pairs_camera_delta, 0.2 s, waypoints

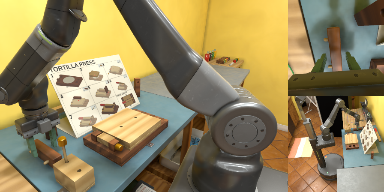R -328 171 603, -1 93 37, 57 -29 77, 53. Base. Camera 429, 2 -93 -37

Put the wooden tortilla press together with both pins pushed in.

position x=+0 y=+4 z=+2 rotation rx=+0.0 ry=+0.0 rz=+0.1
